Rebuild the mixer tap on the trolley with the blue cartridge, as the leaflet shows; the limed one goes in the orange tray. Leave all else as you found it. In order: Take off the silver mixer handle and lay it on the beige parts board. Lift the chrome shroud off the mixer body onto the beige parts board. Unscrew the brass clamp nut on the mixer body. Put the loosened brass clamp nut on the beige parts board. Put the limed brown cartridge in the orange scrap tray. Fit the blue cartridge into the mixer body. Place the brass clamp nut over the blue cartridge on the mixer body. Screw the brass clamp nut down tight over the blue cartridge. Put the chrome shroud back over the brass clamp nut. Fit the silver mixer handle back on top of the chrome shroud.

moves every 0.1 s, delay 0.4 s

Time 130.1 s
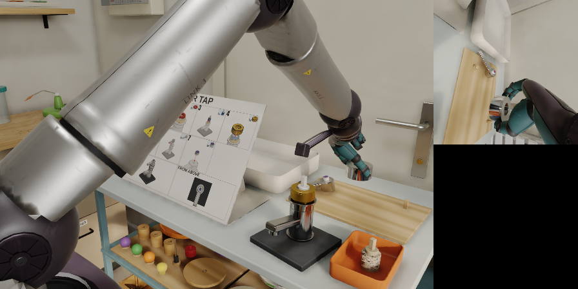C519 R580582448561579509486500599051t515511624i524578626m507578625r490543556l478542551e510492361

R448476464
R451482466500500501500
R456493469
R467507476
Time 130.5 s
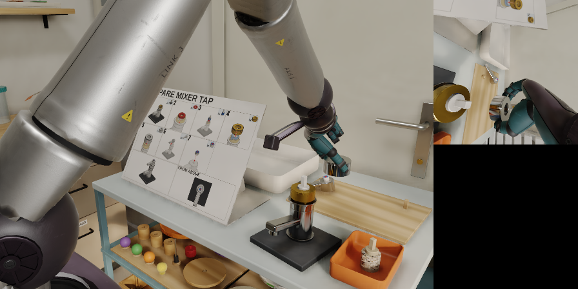C519 R563574436561579509486500599051t515511624i524578626m507578625r490543556l478542551e502479347

R481520485e518508481
R492522493500500500500e525513488
Re520511493
hold
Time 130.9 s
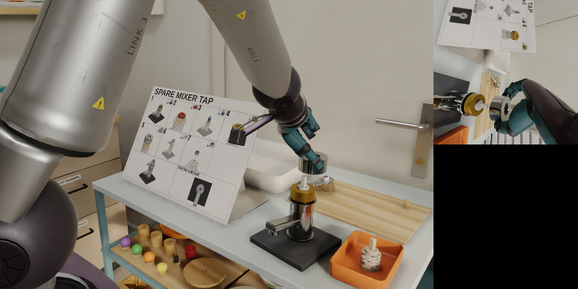C519 R547569426561579509486499599051t515511624i524578626m507578625r490543556l478542551e492470335

hold
hold
R499500499
R499501499
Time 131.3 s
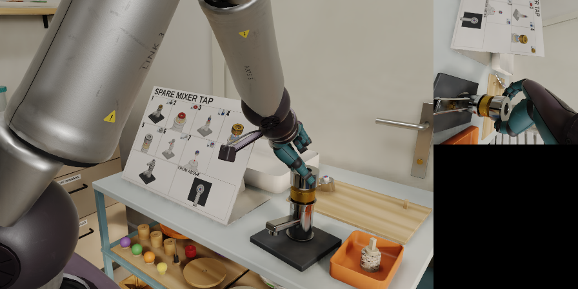C519 R544575423561579509486500599051t515511624i524578626m507578625r490543556l478542551e497472331

R499507500
R500514500500500501500
R500520500
R500522499
R500520499
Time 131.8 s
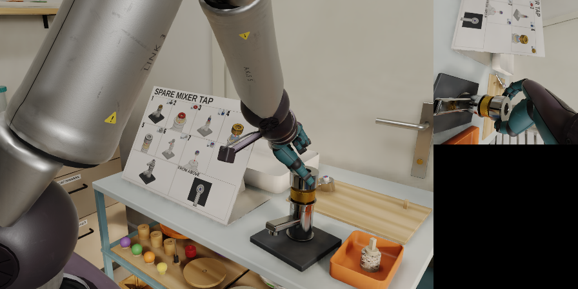C519 R544576423561579509486500599051t515511624i524578626m507578625r490543556l478542551e498473330

R499516499
R499510499
hold
R500503499
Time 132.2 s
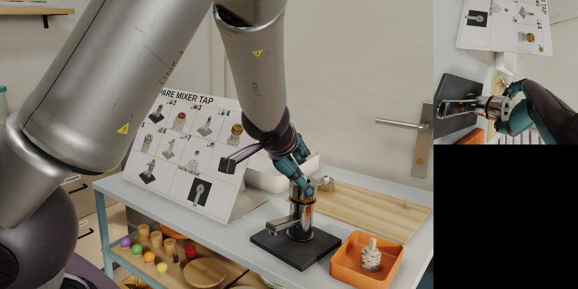C519 R544582423560580509486500599051t515511624i524578626m507578625r490543556l478542551e504477331

R500500499
R500497499
R500496499
hold
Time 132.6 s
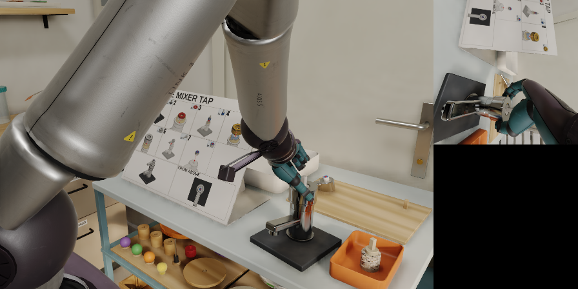C519 R544584423561579509486499599051t513511624i523578626m506578625r490543556l478542551e508480331

hold
hold
Rt500514498i500493499m499493498
Rt500505500i500498500m500498500
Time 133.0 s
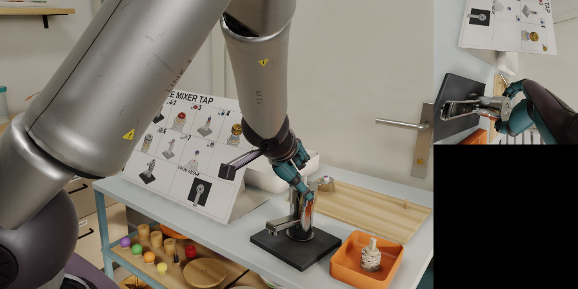C519 R544584423560579509486500599051t515511624i524578626m507578625r490543556l478542551e507479331

Rt500499500i500501500m500501500
Rt500497500i499503500m500503500
R499498499t500495500i499505500m500505500
Rt500486499i500516499m500516499r500498503l500499502
Rt500490500i500513500m500513500r500497504l501498505
Rt500495500r500499505
Rr500499503l500499502
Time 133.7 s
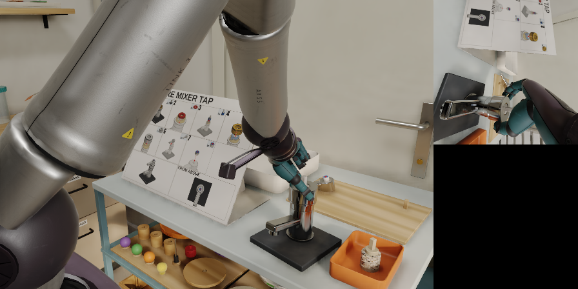C519 R544584423560579509486500599057t515509624i524581626m507581626r490543556l478542551e506478331

Rr500500502l500500502
Rr500500502
Rr500500502
R500497499r500500502l500500502
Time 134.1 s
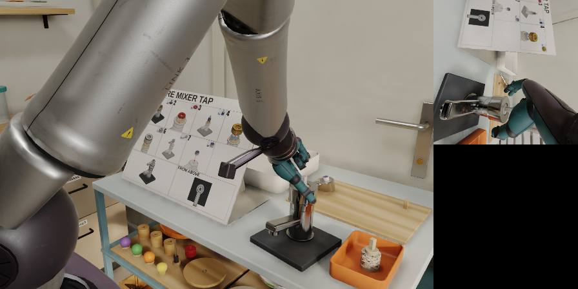C519 R544583423560579509486500599081t515498624i524595626m507594626r490541561l479540556e506478331

R500486499r500500502
R500474500t500501500i500501500r500500503l501500502
R502463504500502501500t500505501i500499500m500498500r500500501l501500500
R505460510500504502500t500502500i500497500r500500501l500500501
R509466519502507504500t500504500i500499500l500499500
R514475528503510506500t500499500i500499500
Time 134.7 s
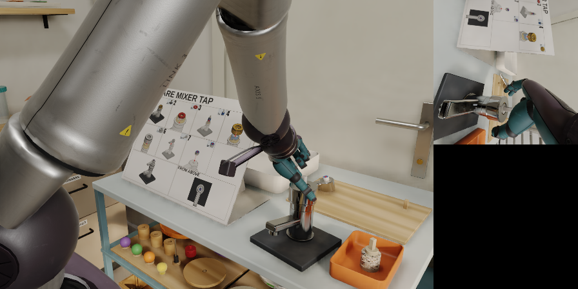C519 R544581423560579509486500599080t515499624i524595626m507594626r490541564l478539559e505477331

R517483533504512508500t500500499i500498500m500498500
R520488540505514509500t500503500i500498500e470506561
R523492544505517510500t500501500i500498500m500499500l500501500e475515566
R527495549506519511500t500504501i500498500m500497500e477525572
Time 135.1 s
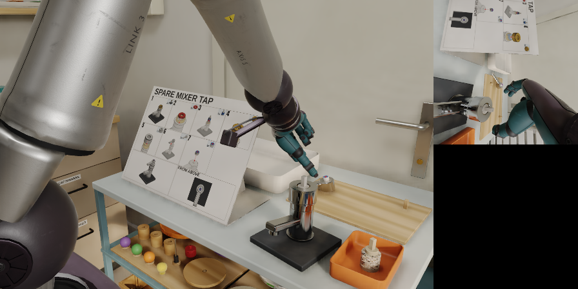C519 R546570427558581506491499600075t515503625i524593626m507592626r490540566l479539560e490469337

R530497555506521512500t499500500m500498500e478536578
R532496560507522512500t500504500i500499500
R533496563507523513500t500500499i500498500m500499500
R533498562507523513500t500501500i500499500m500498500
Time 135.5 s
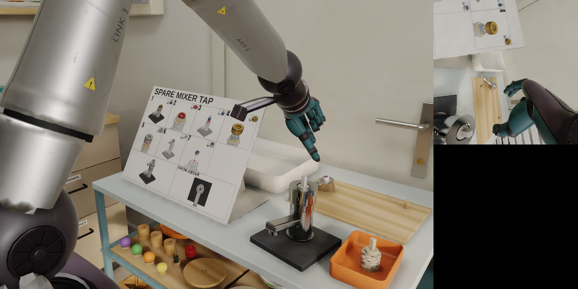C519 R553567441549587502508493599072t515504625i524591626m507591626r490540566l479539559e480471356

R532503560507523513500t500506500i500496500m500494499r500500498l501500499
R529512553506521511500t500501500i500501500m500500499r500499500l501500500
R524524544505517510500t500506500i500498500m500498500r500500499
R518535532504513507500t500498500i500498500m500500501r500500501l500500501
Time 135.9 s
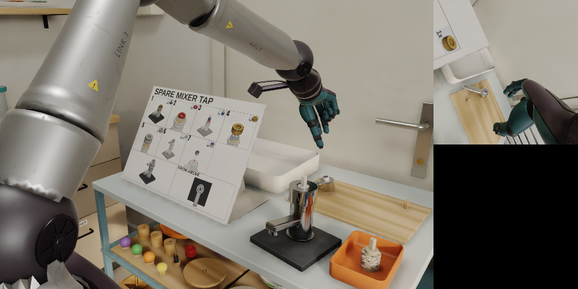C519 R563566460534594498534490593067t515506624i523589626m506589626r490541566l478539559e474484381

R512541519503508505500
R507544509
R504544502502502501500t500499500
R502543500
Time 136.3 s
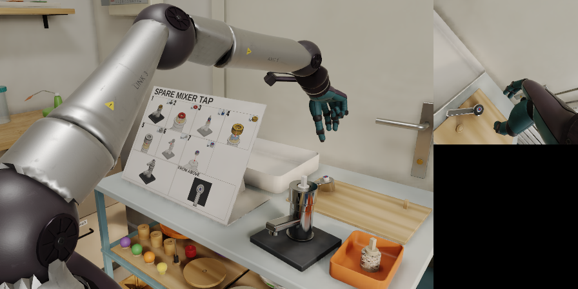C519 R571571478521598497556491583061t515511625i523587626m506586625r490540565l479539559e480507397

R502542498
R501535498e503520505
R501522498e500516504
Re500509502
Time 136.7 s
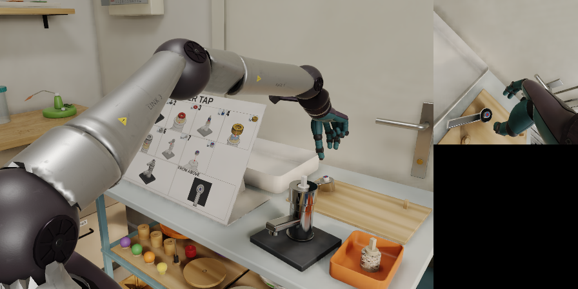C519 R574586482517598498560491579062t515508625i523586626m506585626r490540566l479539560e486520401

hold
hold
hold
hold
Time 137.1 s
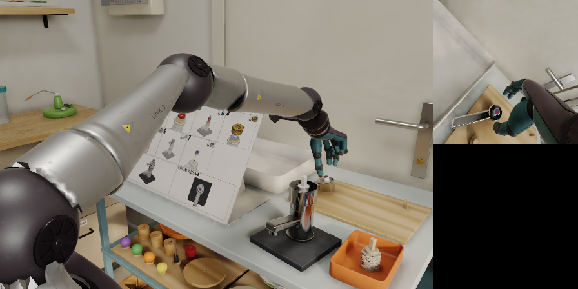C519 R574597482517598498561491579062t515508625i523586626m506585626r490540566l479539560e486526402

hold
R500499498
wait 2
R502510496503500500500
R503520494506500501500
R504527494506500501500
R503525496
R501517498
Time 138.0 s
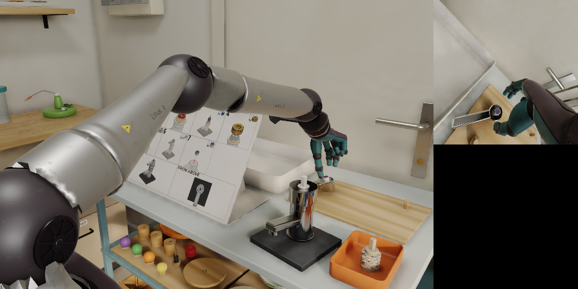C519 R574597482518598499560490579062t515508625i523586626m506585626r490540566l479539560e486526402

R500509498
hold
Rt500504500i500496500m500495500
hold
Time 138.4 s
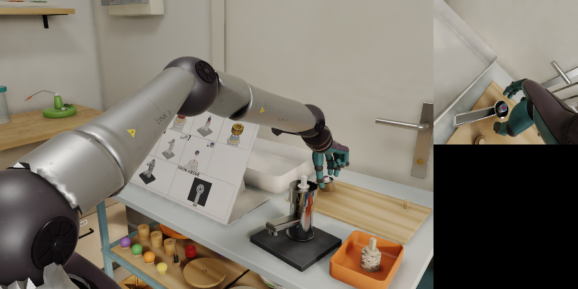C519 R575605481517599504561487578062t515508625i523586626m506585626r490540566l479539560e488527402

R500499499t500504500i500496500m500494500
Rt500504500i500496500m500494500
Rt500504500i500495500m500494500
Rt500504500i500495500m500494500
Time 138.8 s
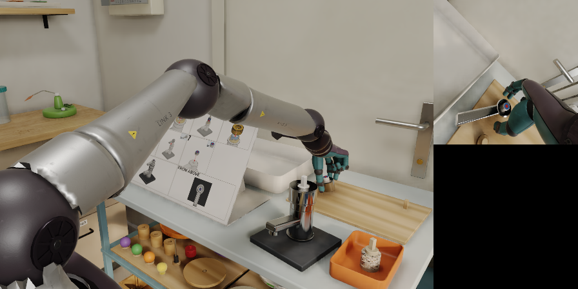C519 R575607481517598504560486578058t515510625i523583626m506583626r490540566l479539560e489528402

Rt500504500i500495500m500494500
Rt500504500i500494500m500494500
Rt500505500i500494500m500494500
Rt500505500i500494500m500494500
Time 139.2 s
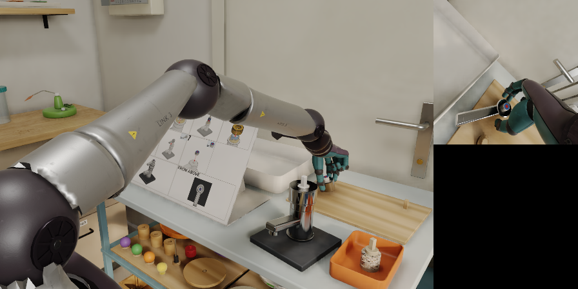C519 R575607481517598504561486578047t515515625i523578626m506575626r490540566l479539560e489528402

Rt500500499i500494500m500498500
Ri500494500m500499499
Rt500506499i500498499m500496498
Rt500512499i500498499m500495498r500500498l500500498
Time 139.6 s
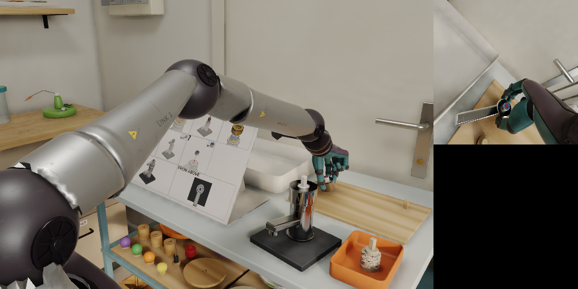C519 R575607481517598504561486578036t515519625i523571626m506569626r490540566l479539560e489528402

Rr500500497
Ri499497499l501500497
Ri499496499m500495499r500500497
Rr500500497l501500498
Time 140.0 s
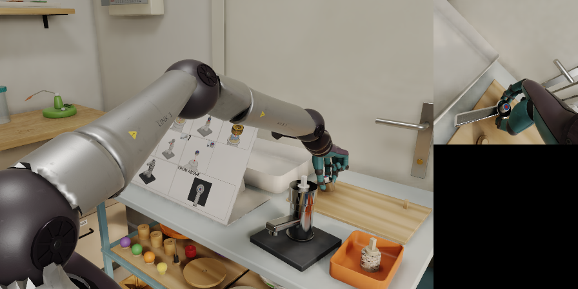C519 R575607481517598504561486578034t515518624i524568626m506567625r490540566l479539560e489528402

Rr500500497l500500498
Rt501510498m500494498r500500497l500500498
Rl500500498
Rr500501497l500501498
Rl500501498
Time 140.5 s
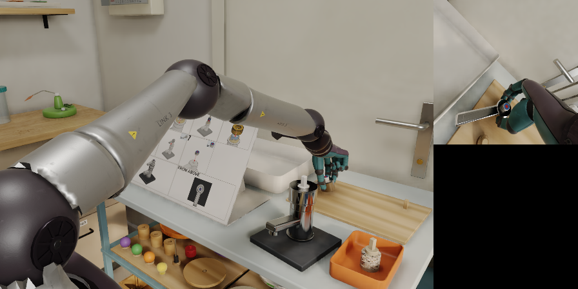C519 R575607481517598504561486578033t515520625i524568625m507567626r490540561l479539556e489528402

R500493498t501511498i500495499l500501498
R500483498r499501499
R500473494501498501500l500501499
R501466487500493503500i499495499m499494498r499501499l500501499
R502465477500488506500t500512498m499493498r500501499
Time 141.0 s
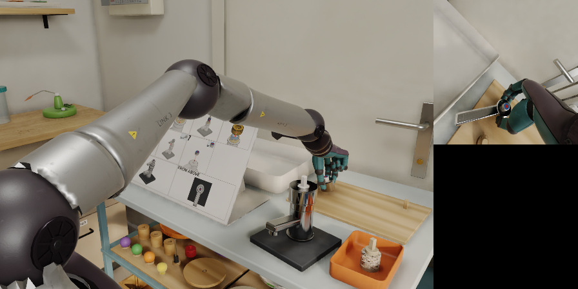C519 R575607481517598504560486578033t515520624i524568625m507567626r490541558l479540553e489528402

R503466468499483507500r500502499
R501468462499480508500e527464467
R498469458499478509500m500494498
R491469456499478509500
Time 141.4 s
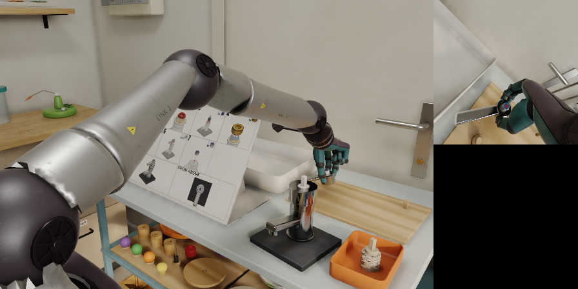C519 R575600480516599505559487580033t516520624i524568625m507567626r490542557l478542551e489523400

R484469453499479508500
R477470453499482507500
R471472453499485507500
R468474454499486506500
